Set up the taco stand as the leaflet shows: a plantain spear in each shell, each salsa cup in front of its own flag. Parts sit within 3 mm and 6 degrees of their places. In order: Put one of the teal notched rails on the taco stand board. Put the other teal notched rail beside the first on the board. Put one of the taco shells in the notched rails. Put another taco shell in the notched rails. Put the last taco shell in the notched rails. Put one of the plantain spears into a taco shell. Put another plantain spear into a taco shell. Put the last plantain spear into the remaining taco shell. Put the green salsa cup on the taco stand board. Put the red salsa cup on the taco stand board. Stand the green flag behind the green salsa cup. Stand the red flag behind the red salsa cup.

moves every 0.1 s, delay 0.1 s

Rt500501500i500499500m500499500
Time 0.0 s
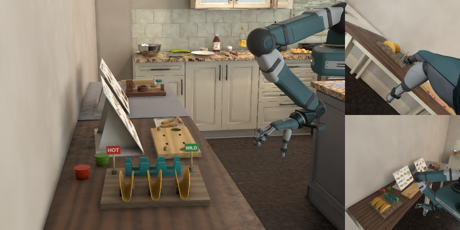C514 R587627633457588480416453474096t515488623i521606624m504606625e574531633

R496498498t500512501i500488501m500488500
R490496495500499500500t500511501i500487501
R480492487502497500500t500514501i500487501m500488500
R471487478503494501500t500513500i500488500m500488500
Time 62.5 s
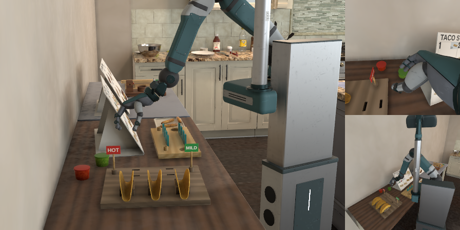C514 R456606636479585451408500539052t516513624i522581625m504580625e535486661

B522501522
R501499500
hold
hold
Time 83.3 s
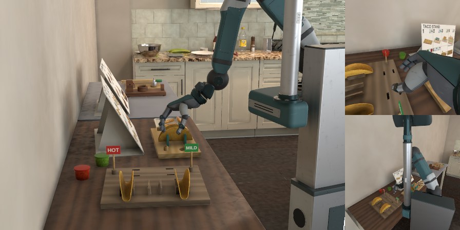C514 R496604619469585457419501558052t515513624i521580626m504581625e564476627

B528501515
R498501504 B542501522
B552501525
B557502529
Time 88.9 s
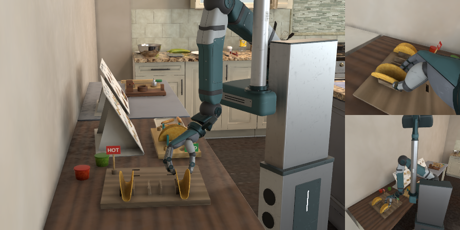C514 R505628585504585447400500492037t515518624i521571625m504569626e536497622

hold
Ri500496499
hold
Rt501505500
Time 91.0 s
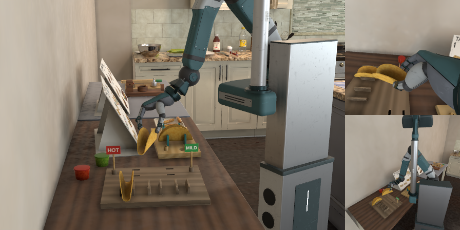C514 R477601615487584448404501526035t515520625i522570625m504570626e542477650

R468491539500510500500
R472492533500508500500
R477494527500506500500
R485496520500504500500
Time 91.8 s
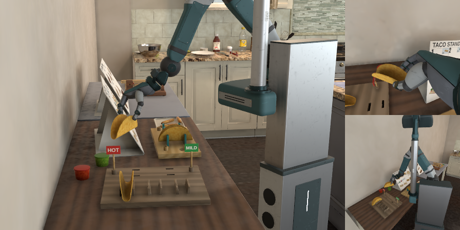C514 R458596636478584451410502544035t515520625i522570625m504570626e540476659

R500500501
hold
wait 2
B497500497
Rt502505499m500499499 B489500490
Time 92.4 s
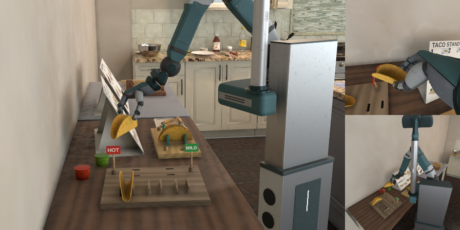C514 R458596636478585451410502544035t515520625i522570625m504570626e540476659

B477500479
R501499499 B464501468
B454502458
B446502451
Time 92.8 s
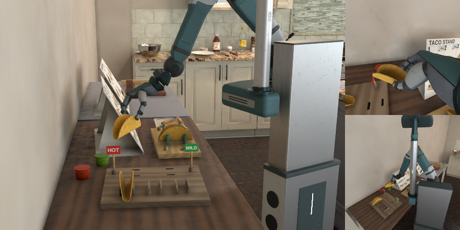C514 R462596637475584453413502549035t516520624i522570625m504570625e545476655

B440503447
B436503443
R501500500 B435503443
B437503445
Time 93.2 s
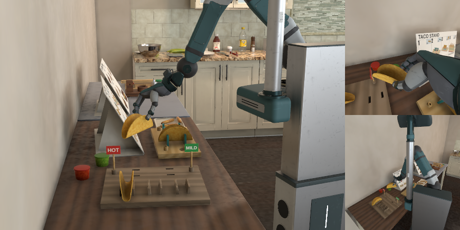C514 R472596637468584457422502562035t516520624i522570625m504570625e557477641

R500500501500500500500 B442503448
B449502454
B458502463
R499500501 B469501472
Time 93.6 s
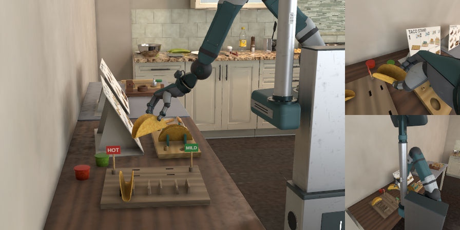C514 R483596634461585463433502574035t516520624i522570625m504570625e568476626

R499500501t500504499 B480501483
R499500500
hold
R500500501
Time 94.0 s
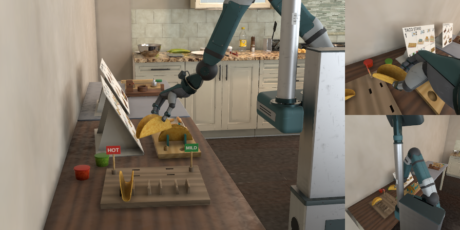C514 R487596632459585465437502578035t516519624i522570625m504570625e571476619

hold
hold
R500500507500501500500
R500500516500503500500
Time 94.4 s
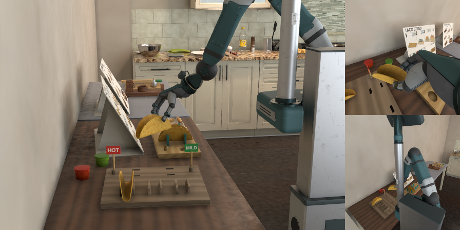C514 R486596633459585465437502578035t516519624i522570625m504570625e571476619

R500500529500506501500
R502500540500509501500
R504501547500510501500
R507501550500510501500
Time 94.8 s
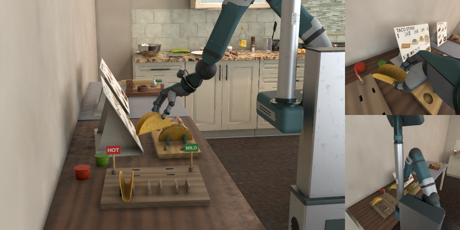C514 R486596644456584468444501583035t516519624i522570625m504570625e570478624

R509501551500511501500
R511501552500511501500
R514502552500511500500
R515503551500510500500
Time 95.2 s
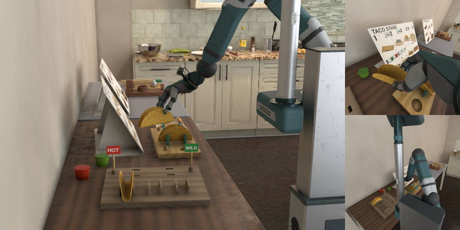C514 R489597666450583475457501590035t516519624i522570625m504570625e571480632

R517504550500510501500
R519505550500510501500
R521508548500510501500
R522511546501510501500
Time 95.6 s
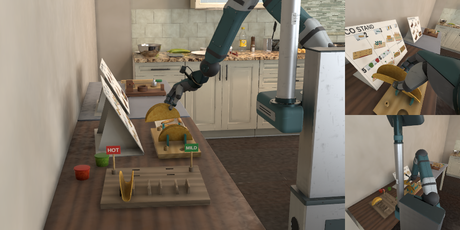C514 R495598687447583483471502596035t516519624i522570625m504570625e573482641

R523516543501509501500
R522521537500508501500
R517525526500506501500t499505500
R512526515500504500500
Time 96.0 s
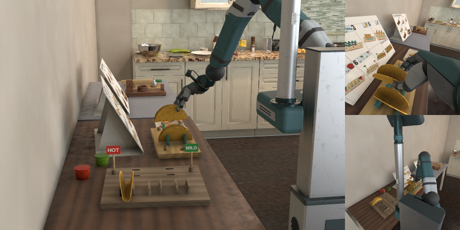C514 R504605705444582490485501599035t516519624i522570625m504570625e574488650

R507521508
R504513503
R502506501
hold
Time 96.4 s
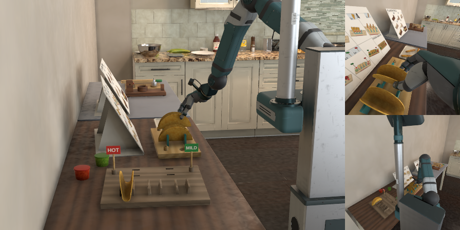C514 R507614709444582492488501599035t514519624i522570625m504570625e572495656

hold
hold
Rt502505499
hold
hold
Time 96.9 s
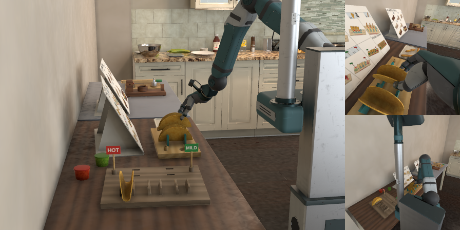C514 R507615709443582492488501599035t514520624i522570625m504570625e572495656

R500502499501501502500
R499504498501501503500
R499507497500501503500
R499510497500501503500
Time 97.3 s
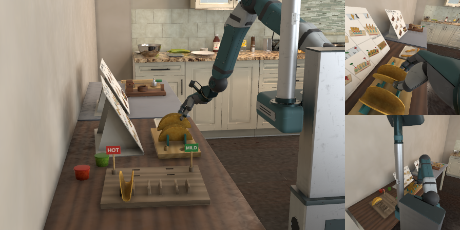C514 R507615709441581493489500599035t515520624i522570625m504570625e571496656

R500512499
R500512500
R500511500
R500509500
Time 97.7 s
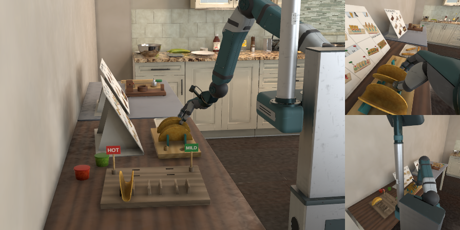C514 R507620708439579494490500599035t515520624i522570625m504570625e569500658

R500507500
R500505500
hold
R501501500
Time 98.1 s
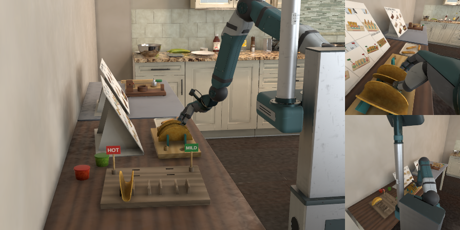C514 R506623708439579494490500599035t515520624i522570625m504570625e568503659

hold
hold
Rt500503500i499497500
Rt500501500i500499500
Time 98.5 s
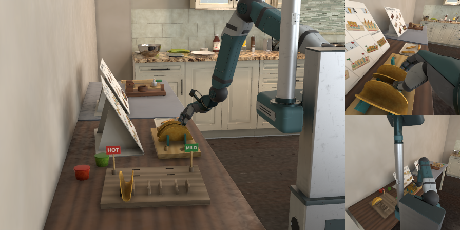C514 R507624708439579494490500599035t515520624i522570625m504570625e568503659

Rt500499500i500501500m500501500
R500500500t500497500i500503500m500504500
Ri500503500
hold
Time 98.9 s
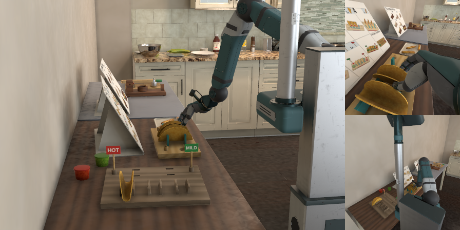C514 R507624708439579494490500599039t515518624i521572626m504572625e568503659

Ri500502500m500502500
hold
hold
Rt500499500
Rt500498500
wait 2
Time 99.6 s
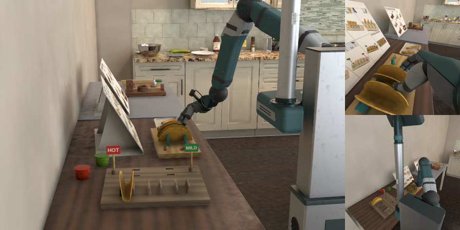C514 R506624708439579494490500599043t515516624i521575626m504575625e568503659

R500493500
R500485499
R499478497t500502500i500501500m500501500
R496474494500498500500t500498500i500505500m500505500
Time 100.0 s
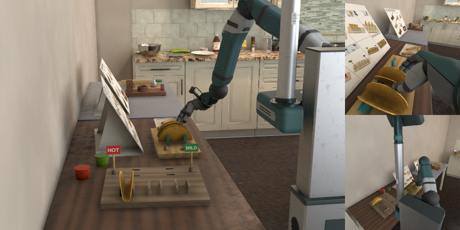C514 R506620708439579494490500599044t515515624i521575626m504575625e569501658

R489470484500496500500m500505500
R482467474500494500500i500504500m500504500
R479467467500492499500
R477467465500491499500
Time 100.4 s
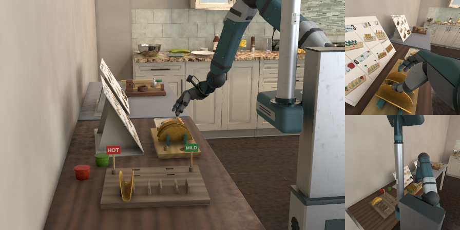C514 R501606700440579490483499599051t515514624i521580626m504580625e572491651

R476468464500491499500
R475468464500491499500
R475469463500491500500
R475469463500491500500
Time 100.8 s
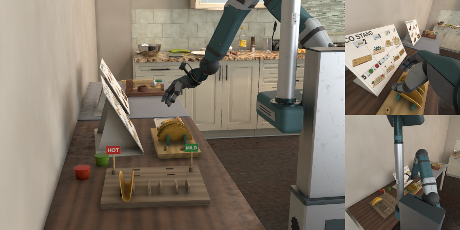C514 R491593685443580483470499596051t515514624i521580626m504580625e574481640

R475469463500491499500
R475469462500491499500
R475469462500491500500
R475469463500492500500
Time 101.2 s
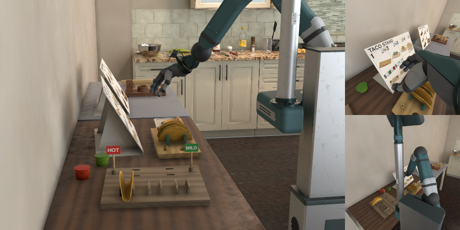C514 R481579669447581476458499591051t515514624i521580626m504580625e577475630

R475469462500492499500
R475470462500491499500
R476470463500492499500
R477471464500492500500
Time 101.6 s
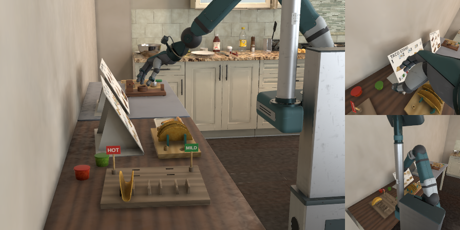C514 R471566653451582470447500585051t515514624i521580626m504580625e579471622

R480475469500493500500
R484480475500495500500
R489486482500496500500
R493491488
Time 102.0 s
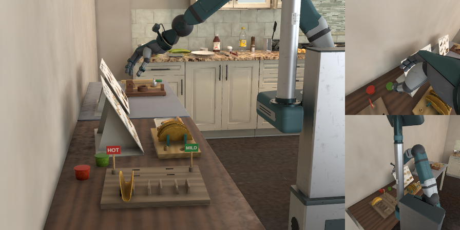C514 R463556641454582466440500580051t515514624i521580626m504580625e580470618

hold
hold
R500500499500500500500
hold
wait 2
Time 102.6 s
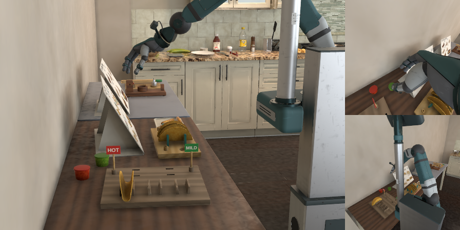C514 R462555639455582465438500579051t515514624i521580626m504580625e580470617

B503500501
B513500504
B527500505
B541500502
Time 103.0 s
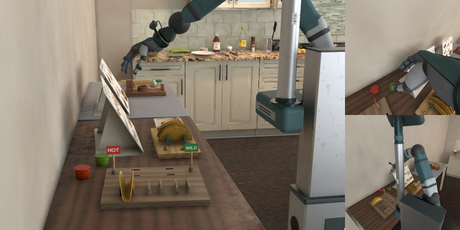C514 R461554638456582464437499577051t515514624i521580626m504580625e579470618

B551499502
B557499505
B560499508
B559499510
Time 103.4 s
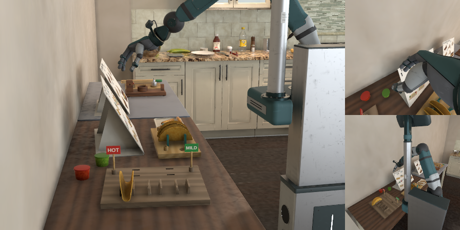C514 R456555657457582463435500576051t515514624i521580626m504580625e575470637

B553499509
B544499508
R501499498 B533499507
B519499505
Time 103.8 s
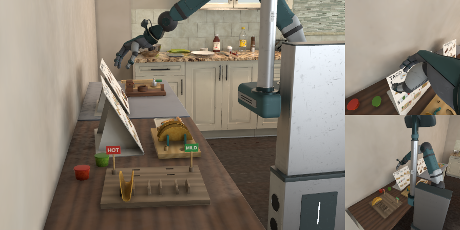C514 R450555674458582461433500574051t515514624i521580626m504580625e570470659

B509499505
B512499515
B525499530
R499501503 B540500544
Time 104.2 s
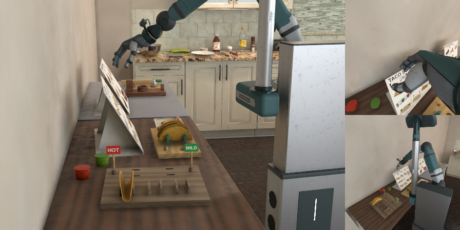C514 R448554674459582461430499572051t515514624i521580626m504580625e568470664

R498501504 B551501555
R499500500 B557502562
B558503564
B556503561
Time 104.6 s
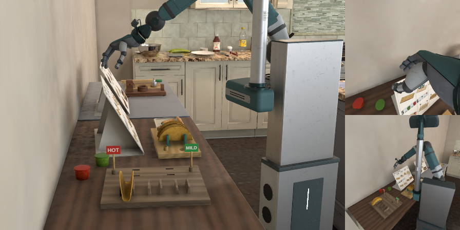C514 R438555669466582454420500560051t515514624i521580626m504580625e559470677

B551502553
B541501543
R501500499 B528501531
B513500515
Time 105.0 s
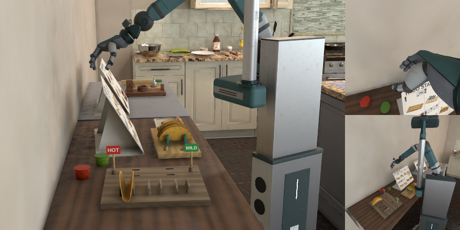C514 R430555662473582449412500547051t515514624i521580626m504580625e548470689

R502499499
hold
hold
hold
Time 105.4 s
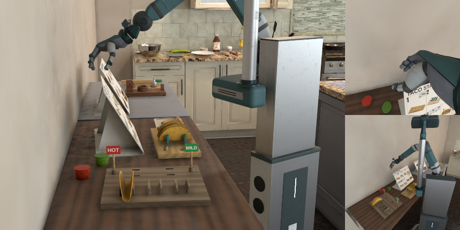C514 R430555661474582449411500546051t515514624i521580626m504580625e546470690

hold
hold
R503504494500499500500
R505510486500497500500
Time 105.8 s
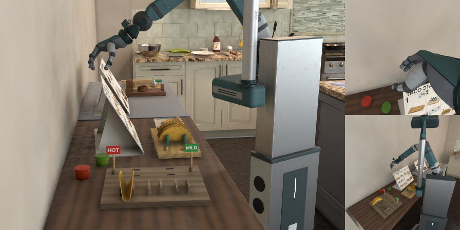C514 R430555661474582449411500546051t515514624i521580626m504580625e546470690

R509518475501495500500
R513524465501493500500
R516528459501492500500
R517530457500492499500
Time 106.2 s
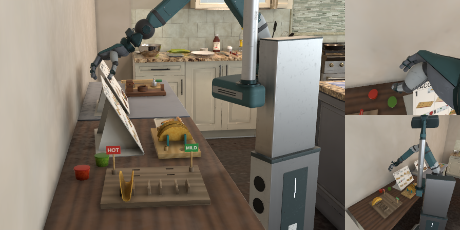C514 R435563649478583448408499538051t515514624i521580626m504580625e544471687

R517530457500491499500
R517530457501491500500
R517530456501491500500
R517530456500491500500
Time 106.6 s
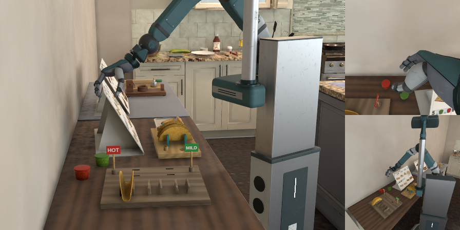C514 R442577631486583447403500526051t515514624i521580626m504580625e540476680

R517530456500491500500
R517530456501491500500
R517530456501491500500
R517530457500492500500
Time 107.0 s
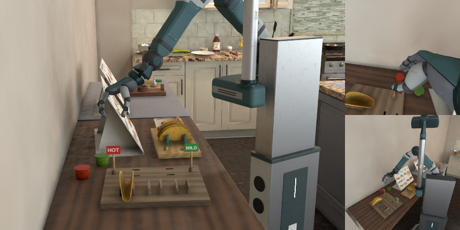C514 R449590612493584447401500512051t515514624i521580626m504580625e536482670

R517531457500492500500
R517531457500492500500
R516531458501492500500
R515531461501493500500
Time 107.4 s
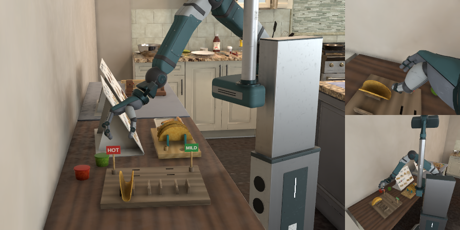C514 R456603594500585447400500500051t515514624i521580626m504580625e532492659

R513528467500494500500
R511524474500495500500
R507517484
R504512492
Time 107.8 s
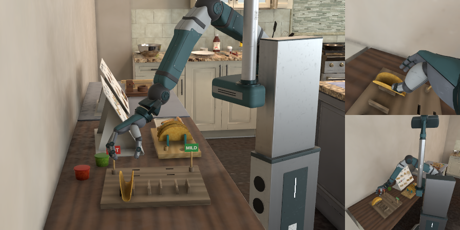C514 R462615581505585448400500491051t515514624i521580626m504580625e530503650

R502506497
hold
hold
hold
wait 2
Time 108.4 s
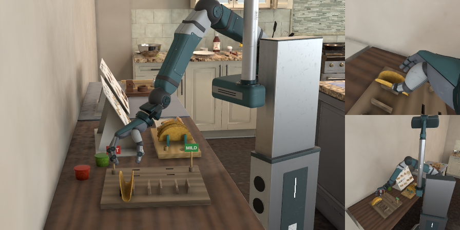C514 R462617580505585448400500491051t515514624i521580626m504580625e530505648

hold
R499507502
R498514504
R498518504
R499519502
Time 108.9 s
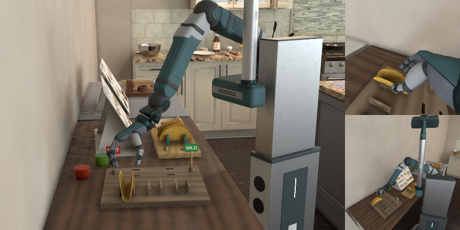C514 R461621581505585448400500491051t515514624i521580626m504580625e529507648

R500517501
R500512501
R500506501
hold
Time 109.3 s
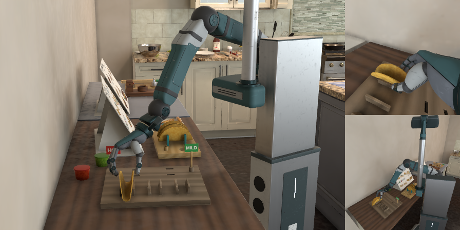C514 R461628581505585448400500491051t515514624i521580626m504580625e527513647

R501500500
Rt500506500i500495499m500496500
hold
Rt500506500i500495500m500496500
Rt500504500i500496500m500496500
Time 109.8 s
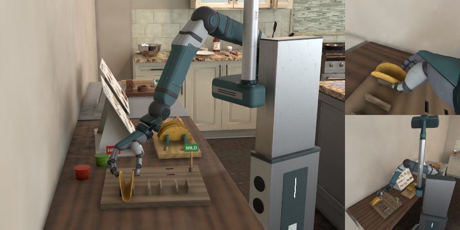C514 R462628581505585448400500491044t515517624i521576625m504577625e527513646

Rt500504500i500496500m500496500
Rt500504500i500495500m500496500
Rt500499500i500501500m500496500
Rm500496500
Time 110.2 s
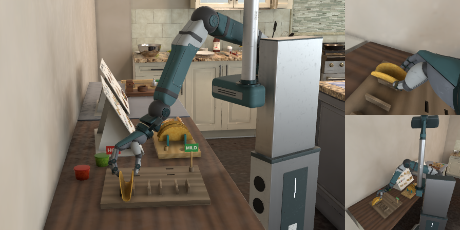C514 R462628581505585448400500491037t515521625i521573625m504573625e527513646

Rm500496500
Rt501505499i500497500m500501500
Rt501507499
hold
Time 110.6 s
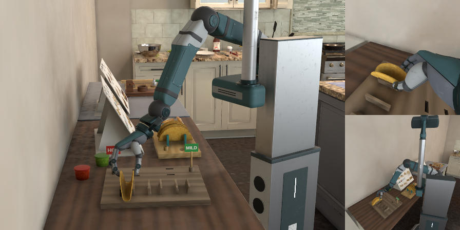C514 R462628581505585448400500491038t515519624i521574625m504570625e527513647

Rt500504500m500499500
hold
Ri499497500
R500499500
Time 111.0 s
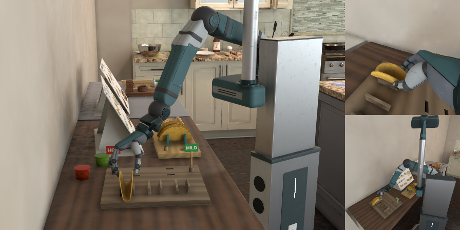C514 R462628581505585448400500491036t515522624i522573626m504572625e527513646

R500493500
R500485500
R500478501
R499472502
